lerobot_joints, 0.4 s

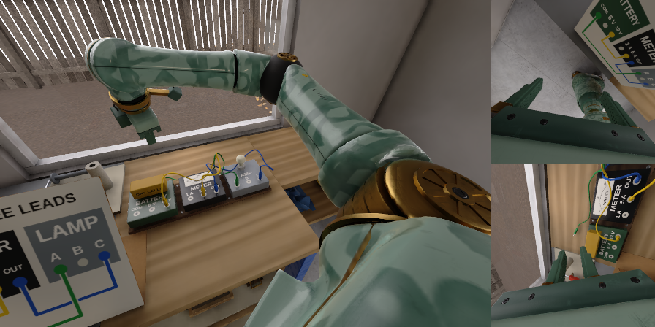R joints 109 41 -88 94 108 -111 11, 610 -244 248, 41 -17 -90, -88 18 -43, 26. L joints 146 47 -124 90 162 -119 75, 489 311 333, -6 0 -100, 0 -100 0, 110. Torso joints 276. Base. Head -52 41. Camera 144 -66 520, 47 -59 -65, -79 -62 0
{"right_j1.pos": 109.1, "right_j2.pos": 40.7, "right_j3.pos": -88.2, "right_j4.pos": 94.4, "right_j5.pos": 107.8, "right_j6.pos": -110.7, "right_j7.pos": 11.0, "right_grip.pos": 24, "left_j1.pos": 146.4, "left_j2.pos": 47.2, "left_j3.pos": -123.5, "left_j4.pos": 90.5, "left_j5.pos": 161.8, "left_j6.pos": -118.7, "left_j7.pos": 75.5, "left_grip.pos": 100, "t1.pos": 276.3, "forward.pos": 0.0, "left.pos": 0.0, "turn_left.pos": 0.0, "pan.pos": -51.8, "tilt.pos": 40.9}

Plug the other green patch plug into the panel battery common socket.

{"right_j1.pos": 101.4, "right_j2.pos": 38.7, "right_j3.pos": -82.7, "right_j4.pos": 81.8, "right_j5.pos": 104.8, "right_j6.pos": -97.9, "right_j7.pos": 4.3, "right_grip.pos": 24, "left_j1.pos": 146.4, "left_j2.pos": 47.2, "left_j3.pos": -123.5, "left_j4.pos": 90.4, "left_j5.pos": 161.9, "left_j6.pos": -118.7, "left_j7.pos": 75.4, "left_grip.pos": 100, "t1.pos": 276.3, "forward.pos": 0.0, "left.pos": 0.0, "turn_left.pos": 0.0, "pan.pos": -51.7, "tilt.pos": 40.9}
